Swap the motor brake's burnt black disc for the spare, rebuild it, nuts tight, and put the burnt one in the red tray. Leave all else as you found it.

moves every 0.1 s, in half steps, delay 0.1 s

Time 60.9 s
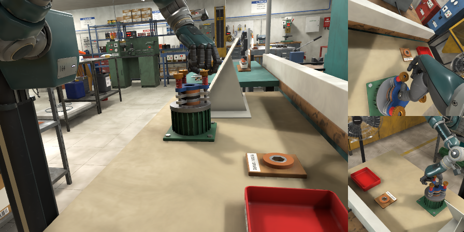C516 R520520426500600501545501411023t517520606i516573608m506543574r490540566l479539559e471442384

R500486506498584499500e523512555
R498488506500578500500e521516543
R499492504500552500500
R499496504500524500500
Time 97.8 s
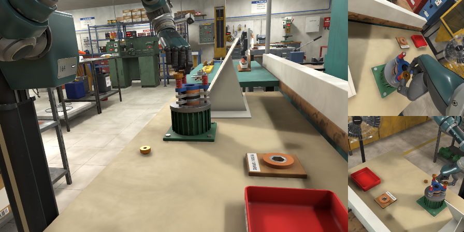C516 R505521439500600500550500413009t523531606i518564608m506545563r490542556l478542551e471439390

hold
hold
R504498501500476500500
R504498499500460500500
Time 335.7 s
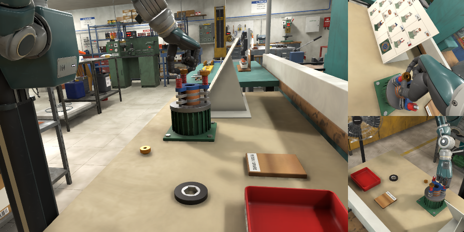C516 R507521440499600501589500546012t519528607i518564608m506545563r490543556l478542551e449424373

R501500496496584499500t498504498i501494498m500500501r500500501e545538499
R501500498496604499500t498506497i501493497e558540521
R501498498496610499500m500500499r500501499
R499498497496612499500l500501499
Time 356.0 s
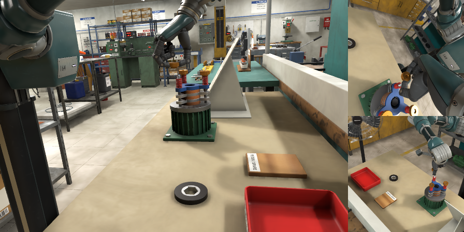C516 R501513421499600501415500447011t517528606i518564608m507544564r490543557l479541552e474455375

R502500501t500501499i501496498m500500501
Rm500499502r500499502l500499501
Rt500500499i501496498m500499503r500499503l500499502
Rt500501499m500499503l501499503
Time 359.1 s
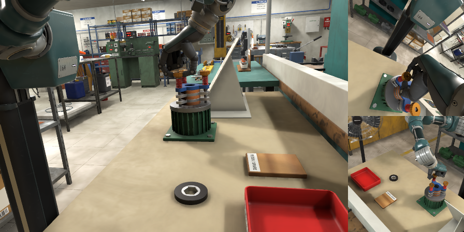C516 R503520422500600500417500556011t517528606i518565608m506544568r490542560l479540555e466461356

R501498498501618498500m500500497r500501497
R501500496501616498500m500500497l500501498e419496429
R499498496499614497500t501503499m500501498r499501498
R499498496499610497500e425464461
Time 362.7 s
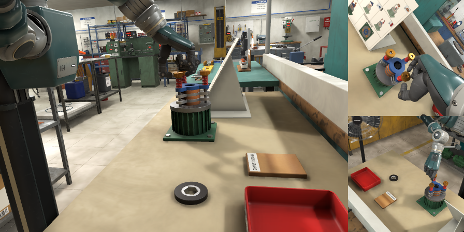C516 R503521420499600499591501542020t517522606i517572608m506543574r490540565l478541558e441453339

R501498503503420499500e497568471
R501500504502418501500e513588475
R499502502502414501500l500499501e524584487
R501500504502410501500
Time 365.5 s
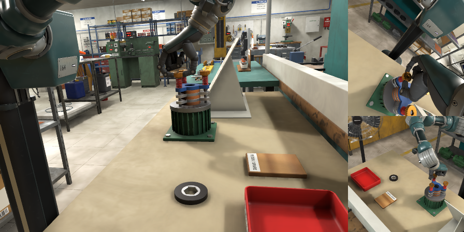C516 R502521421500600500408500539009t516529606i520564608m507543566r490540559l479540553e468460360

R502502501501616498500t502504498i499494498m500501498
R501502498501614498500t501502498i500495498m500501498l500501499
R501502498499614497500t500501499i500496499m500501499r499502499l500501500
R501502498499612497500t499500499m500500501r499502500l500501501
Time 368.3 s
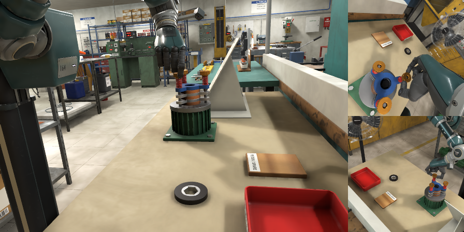C516 R502521421500600501523501403014t518526607i518566608m507545563r490543556l478542551e466438377

R500500500500384500500t498495500i499505500m500499504r500498503l501498502
R499498502500382500500t498496499m500500506r500499503l500499503
R499500502500382500500t499499499i499503500m500500506r500498506l501498505e434540394
R499498502500384500500t500501499m500500506r500499504l500499503
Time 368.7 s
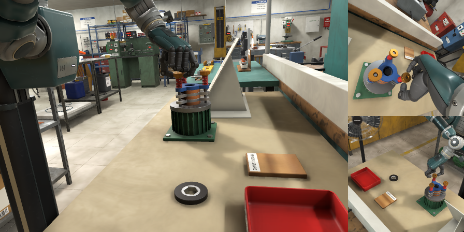C516 R502521420499600501591501459022t516520607i517571608m507545568r490542559l478541554e454443354

R501498503501390498500t500502500m500499505e430552409
R501500503501398498500r500500502l500500502
R501500503501406498500
R501500504501412498500m500500501r500500502
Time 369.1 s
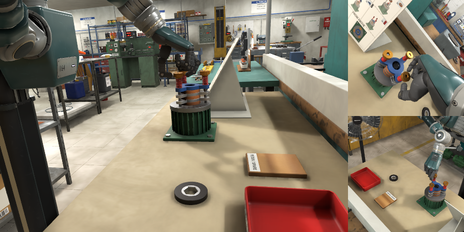C516 R503521420499600500595501531021t516522607i517572608m507544573r490541563l478540557e443453340

R501498504501416498500r500500502l501500502e484554467
R501498504503418499500e501574473
R499500504502418501500r500500502e516586480
R499502504502414501500r500499501l500499501e529590491
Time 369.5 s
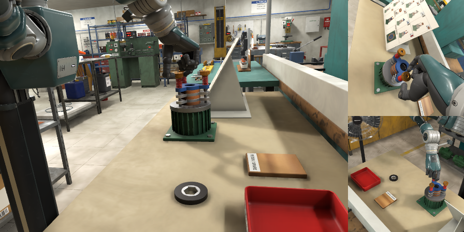C516 R503521421500600499567501574020t516522607i517572608m507544574r490541565l479540559e442462336

R499502504502408501500
R498500506502396501500
R497498508503388499500
R497500508502386501500
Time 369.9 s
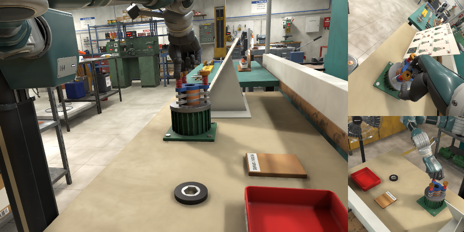C516 R503521421500600500497500600020t516522607i517572608m507544574r490540566l479539560e454476340

R496500505500386500500
R496500505500384500500e576504574
R494500504500384500500e568488577
R494498504498384499500
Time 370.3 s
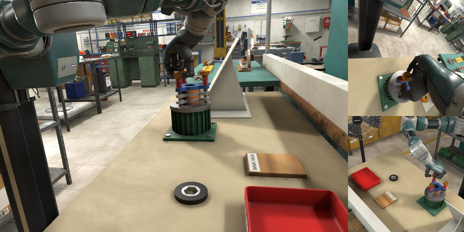C516 R503521421500600501425499566020t516522607i517572608m507544574r490540566l479539560e468478354

R495498502498386499500e553476578
R496500501496386499500e536442572
R496498501497386497500t501505500i501495500e525410574
R496496501497384497500e510406567
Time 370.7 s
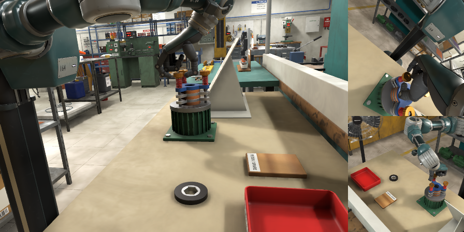C516 R502521422499600502400499501020t516522607i517572608m507544574r490540566l479539560e475473365

R498496499498406499500i501495500e502426554
R499498497498448499500t500499500i500499500
R499500497498484499500t500504498i501494497m500500499r500500499l500501499
R498500499t501516493i503484491m500500497r500500497l501500497
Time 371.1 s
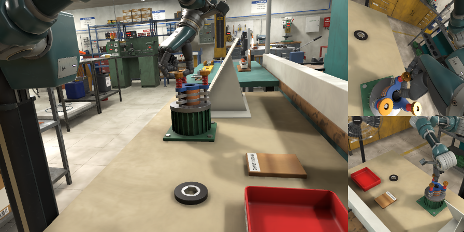C516 R502521421500600501419500441014t517526607i518566608m507544574r490540566l479539560e476458375

Rt503527486i505476484l501500497
R499498504500520500500t503524488i504479487m500500497r500500497l501500497
R499498504500564500500t503523490i504479489m500500497r500500497l501500497e495502485
R499498504498600499500t502519492i503482491m500500497r500500497
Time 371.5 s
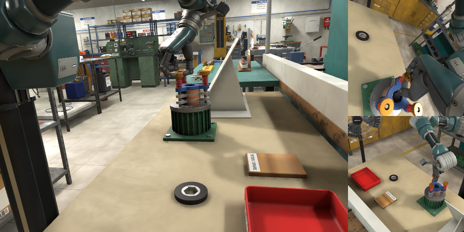C516 R502521421500600500413500450010t517529605i519563606m507544570r490540562l479539556e476459374

R499498502498614499500t501516493i502485493m500500497r500500497l500500498e478504454
R499500502501614498500t501511495i502488495m500500497r500500497l500500498
R501500503501614498500t501507497i501493497m500500497l500500498
R502500501500614500500t501502499i501496499m500500497r499501497l500501498
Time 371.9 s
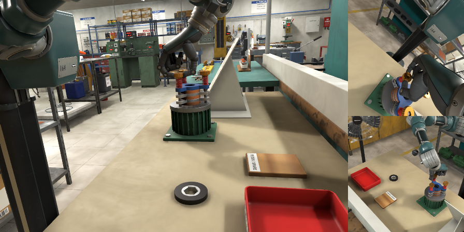C516 R502521421500600500404500527010t517529606i518564607m507544566r491540559l479539553e470460362

R502502501500614500500t500501499i501496499m500500497e441524415
R503502499498616499500m500501498r499502499l500501499
R501502498499616497500r500502500l500501500
R501500498499614497500t500503498i500494498l500501500
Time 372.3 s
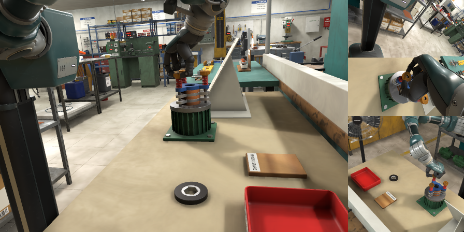C516 R503521421499600500455500589011t518528606i518565608m507545563r490541557l479540552e457462346

R501500496501612498500t500504498i501492497e422476451
R501500496501604498500t500505498r500501499l500501499
R501500498499592497500i501491497
R501500498499582497500t500506498e458436504
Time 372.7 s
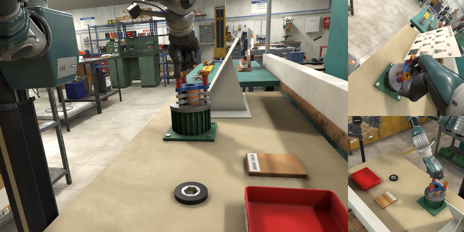C516 R503521421499600500529500596011t518528606i518565607m507545563r490543556l478542551e444456339

R499498496499574497500i501492497
R499498496499566497500t500505498
R499498497496562499500i501493498
R499500497496560499500t499504498i501494498e494442540
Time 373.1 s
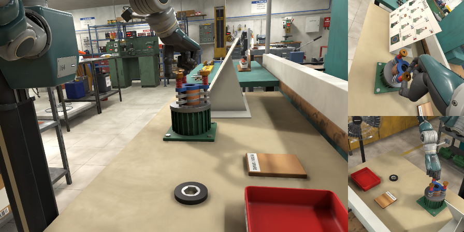C516 R503521421499600501573499569011t518528607i518565608m507545563r490543556l478542551e438439346

R499500497496562499500e504482518
R499500497498570499500t499503498i501495498e520516498
R499500497498576499500t499502498e535526502
R498500499498588499500r500500501l501500501e555530513
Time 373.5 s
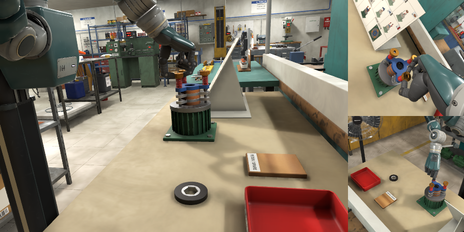C516 R503521421499600500596500528012t518528607i518565608m507545563r490543556l478542551e442439348

R497498501498602499500t499502499m500500501e572514542
R497498503498612499500
R497498503498614499500t499503498e568468601
R497498503498616499500
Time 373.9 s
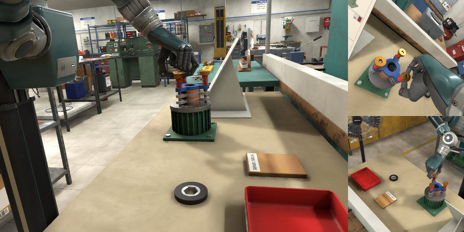C516 R502521420500600501591500458012t517527607i518564608m507545564r490543557l479542552e456438362

R497498503497616501500e554482600
R499500504497616501500
R499500504497616501500t501503498e541502576
R499498504499590502500t501501499i500498499e524498557
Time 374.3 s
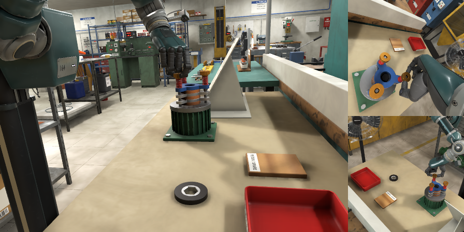C516 R502521421501600500531500405012t516528607i518564608m507545564r490543557l479542552e466436380

R499498502t501500500i500499500
R500498500500484500500t500499500i500501500
R501498498500430500500t500498500i500501500
R499500497499396502500t500497500i500502500e465492443
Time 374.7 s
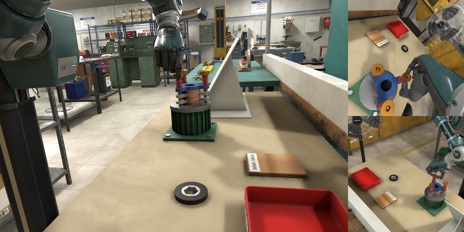C516 R502521421501600500514500401014t516526607i517565608m507545564r490543557l479542552e465435380

R498500499499386502500t500497500i500503500
R498500499499384502500t499495500i499506500m500499504r500499502l500499501e451510411
R500498500500384500500t499496499m500500506r500500504l501498505
R499500502500384500500t500499499m500500506r500498505e445560379
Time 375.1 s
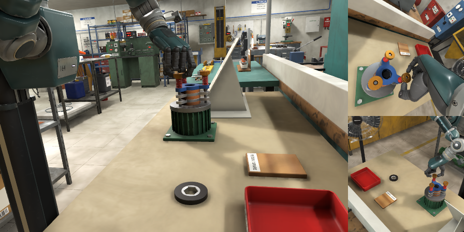C516 R503521420500600500581500441021t516521607i517570608m507544566r490542558l479541553e455437362

R499500504500384500500m500500505r500499504l500499502
R499502502500390500500t501502500m500499504l500500502
R499500502502400501500r500500502
R499500504502408501500r500500502l500500502e454546445
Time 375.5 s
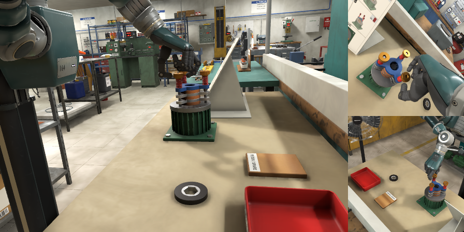C516 R503521420499600499599501516021t516522607i517572608m507544573r490541563l479540557e444450342

R501500504503414499500m500500501r500500502l500500502
R501498504503418499500e484554467
R501498504503422499500r500499501e503574473
R501500504502420501500r500499501l500499501e516588478
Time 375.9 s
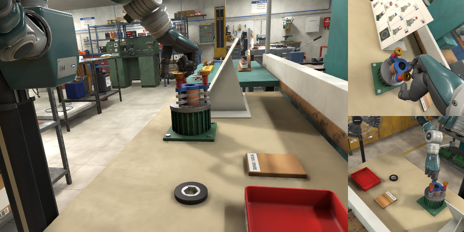C516 R503521420500600500573501569020t517522607i517572608m507544574r490541565l479540559e441461336

R499502504502416501500
R499502504502408501500
R498500506500400500500
R497500508500392500500
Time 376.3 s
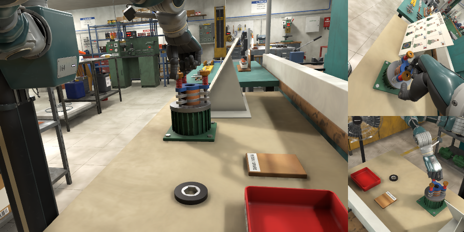C516 R503521421500600500519500598020t517522607i517572608m507544574r490540566l478539560e449472337

R495498507502388501500e573520551
R495498507502386501500e574514560
R496500505500386500500e576506572
R496500505500386500500
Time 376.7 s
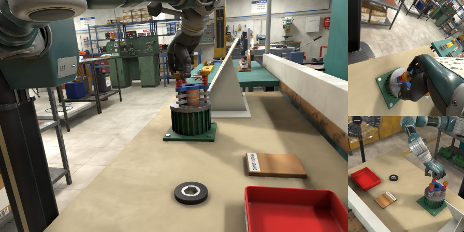C516 R503521421500600501444499583020t517522607i517572608m507544574r490540566l478539560e464475349

R495500502500384500500e564498578
R495500502498384499500
R495498502496386499500e542462574
R495498502496386499500t501504500i501496500e527426573
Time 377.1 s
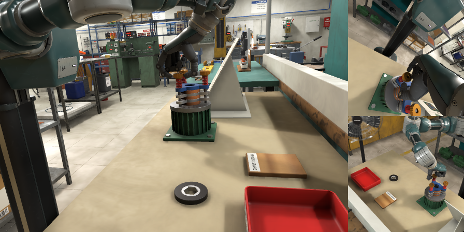C516 R502521422500600502401499515020t517522607i517572608m507544574r490540566l478539560e475473364

R496496499499386497500t501505500i501495500e513404570
R496498499498398499500i501495500e505430553
R498498499498440499500i500495500
R500500500498478499500t499497500i500495500
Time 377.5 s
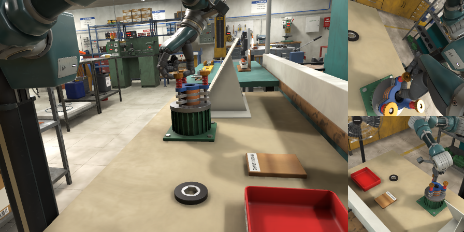C516 R502521422500600501417500444014t518526607i518567608m507544574r490540566l478539560e476459375

Rt499503498i501495497m500500499r500500499l500500499
Rt501516493i503485491m500500497r500500498l501500498
R499500504500514500500t503527486i506476483r500500497l501500497
R499498504500554500500t504528485i506475482m500500497r500500497e496504488
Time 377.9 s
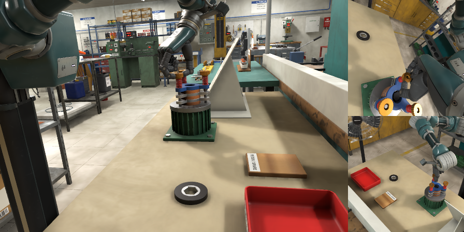C516 R502521421500600500419500441011t517527606i518564607m507544573r490540565l479539559e476459375

R499498502498594499500i506474483m500500497r500500497l501500497
R501498503498612499500t503526487i505475485m500500497r500500497e479506457
R501498503500616500500t504527485i506474483m500500497r500500497l501501498
R500498500501616498500i506474484m500500497r500500497l500500498e459500435
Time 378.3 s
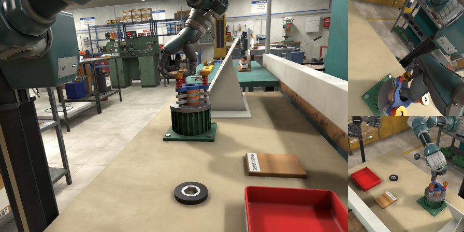C516 R502521422500600500400500502009t517529606i518564607m507544568r491540561l480539555e473461367

R500500500501616498500t503524487i505475485m500500497l500500498e451512423
R500500500500614500500t503522488i505477486m500500497r499501498l500500498
R503500499500614500500t503521489i505478488m500500497l500501498
R503500499501616498500t503519490i504480489m500501498r500501499
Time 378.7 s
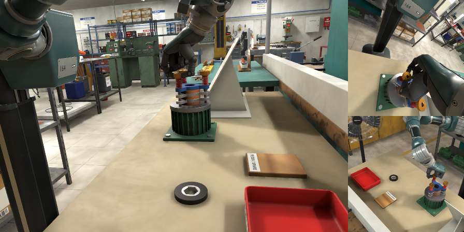C516 R503521421499600500433500574009t517530606i518564607m507544564r490540558l479539553e462462351

R501500498499616497500t502518491r500501499l500501499
R501500496501614498500t502517491i504481490r500501499l500501499
R501500496501608498500
R501500496501596496500t502516492i504482491r499501499l500501499
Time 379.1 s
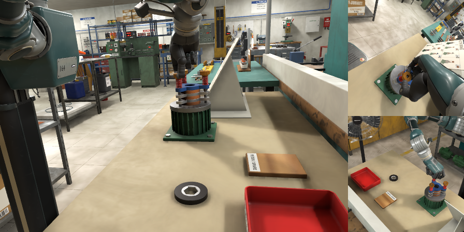C516 R503521421499600500508500600010t518529606i518564608m507545563r490541557l478541551e447460340

R501500496499586497500e455444497
R499498496499578497500r500502499
R499498497499570497500
R499498497499564497500e484440528
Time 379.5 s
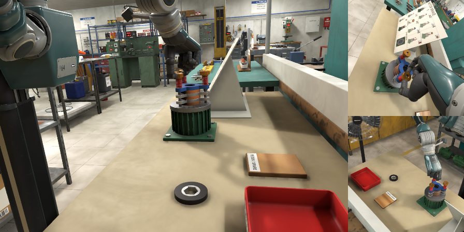C516 R503521421500600500563500578010t519529606i518564608m507545563r490543556l478542551e439447342

R499498497498562499500e497468520
R499500497498568499500e511500506
R498500499498576499500e529520502
R498498499498584499500e545528510
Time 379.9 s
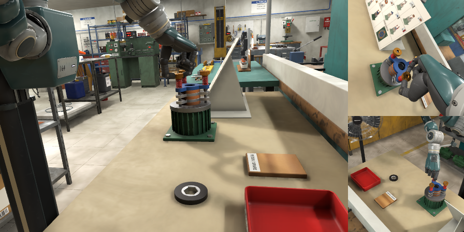C516 R503521421499600500591500541010t519529606i518564608m507545563r490543556l478542550e441444344

R498498499498596499500e564524529
R498498499498606499500
R497498501498614499500
R497498501496616499500e570462603
